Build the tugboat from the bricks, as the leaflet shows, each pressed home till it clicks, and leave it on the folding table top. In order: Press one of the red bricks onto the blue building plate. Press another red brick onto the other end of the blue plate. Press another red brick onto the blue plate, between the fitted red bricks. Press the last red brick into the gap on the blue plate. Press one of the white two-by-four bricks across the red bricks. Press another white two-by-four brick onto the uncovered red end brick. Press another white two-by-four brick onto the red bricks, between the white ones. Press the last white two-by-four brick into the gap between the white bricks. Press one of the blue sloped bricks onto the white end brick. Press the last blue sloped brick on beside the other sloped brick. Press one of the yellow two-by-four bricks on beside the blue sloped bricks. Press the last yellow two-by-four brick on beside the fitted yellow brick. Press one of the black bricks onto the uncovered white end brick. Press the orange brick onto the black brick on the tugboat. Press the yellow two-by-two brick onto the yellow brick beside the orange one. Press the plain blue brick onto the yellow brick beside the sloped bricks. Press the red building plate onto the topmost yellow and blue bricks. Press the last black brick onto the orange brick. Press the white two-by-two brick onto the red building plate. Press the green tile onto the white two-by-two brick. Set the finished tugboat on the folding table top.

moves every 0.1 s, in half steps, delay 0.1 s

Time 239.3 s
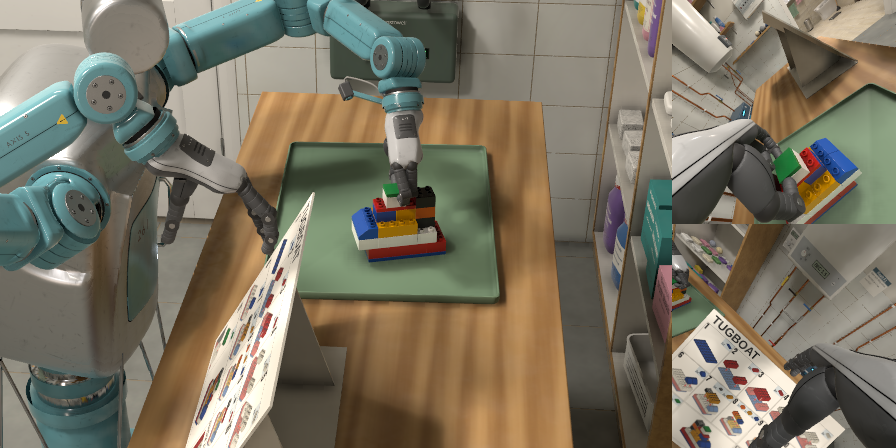C534 R466683521500600500600500492096t515488623i521606624m504606625e380668503 L523738630500600500483500599016t517476606i517433607m506456572e482689714

L500498500m500500497
L500494500m500500497
L501486496t501489496m500500497
L502472492
L501466478m500500497
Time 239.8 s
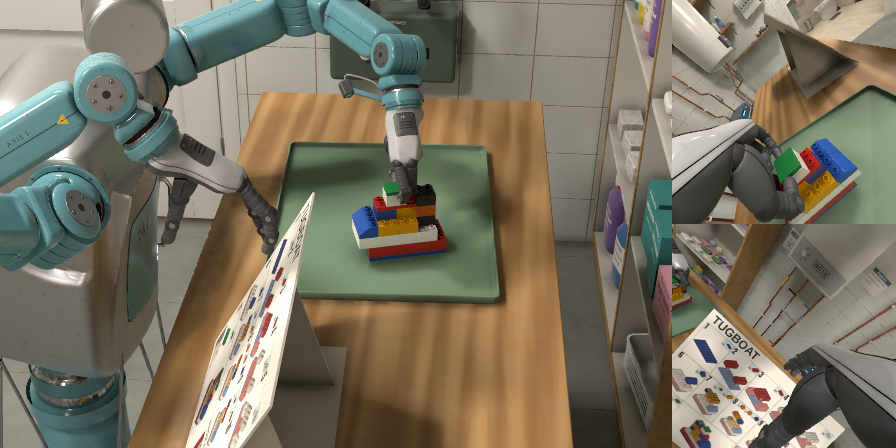C534 R466683521500600500600500492096t515488623i521606624m504606625e380668503 L523736630500600500483500599015t517475607i518433608m506456567e482688713

L505470452500498500500
L507480428m500500497e517482436
L509488418e518484424
L508492414500498498500
L508494414m500499499
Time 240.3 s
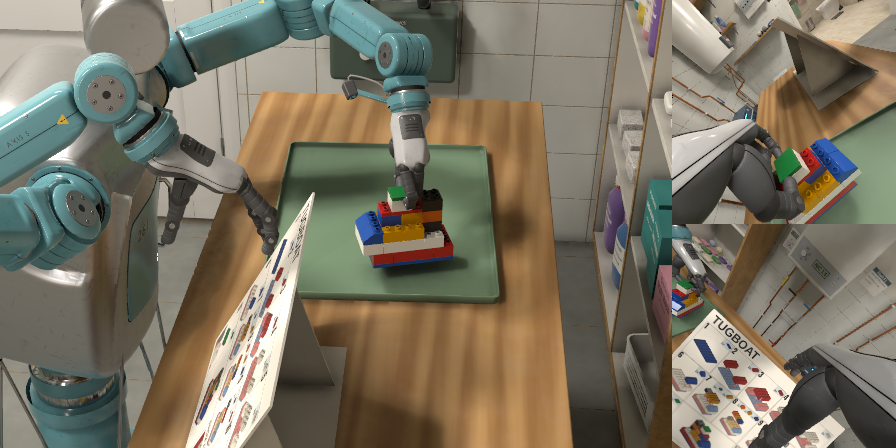C534 R466683521500600500600500492096t515488623i521606624m504606625e380668503 L525730612500600500482500598015t517475607i518433608m506456563e486684696

L508496414
L511498412
L509498412498498500500e499502407
L508498414
L509504418500498498500
